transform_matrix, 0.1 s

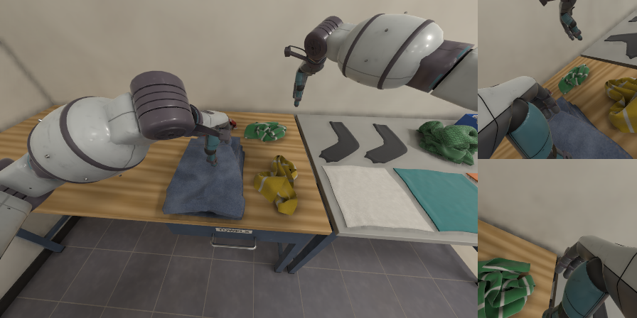R 951 -192 1018, -6 1 -100, 98 -18 -6, 70, tips 21 13 153, 30 103 154, 6 103 154. L 595 99 1000, 14 -2 -99, -97 18 -14, 75, tips 21 -10 153, 30 -106 155, 6 -106 155. Base. Head 5 45. Camera 230 7 1326, 71 6 -70, 9 -100 0
right matrix: 0.180 0.982 -0.060 0.951 0.984 -0.180 0.012 -0.192 0.001 -0.062 -0.998 1.018; gripper: 0.070; thumb: 0.021 0.013 0.153; index: 0.030 0.103 0.154; middle: 0.006 0.103 0.154
left matrix: -0.185 -0.973 0.136 0.595 -0.983 0.183 -0.023 0.099 -0.003 -0.138 -0.990 1.000; gripper: 0.075; thumb: 0.021 -0.010 0.153; index: 0.030 -0.106 0.155; middle: 0.006 -0.106 0.155
base: 0.000 0.000 0.000
head: 0.087 0.785

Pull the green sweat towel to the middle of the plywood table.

right matrix: 0.180 0.981 -0.068 0.955 0.984 -0.180 0.012 -0.192 0.000 -0.069 -0.998 1.013; middle: 0.006 0.104 0.154
left matrix: -0.185 -0.974 0.129 0.600 -0.983 0.183 -0.023 0.099 -0.001 -0.131 -0.991 0.997
base: 0.025 0.000 0.002
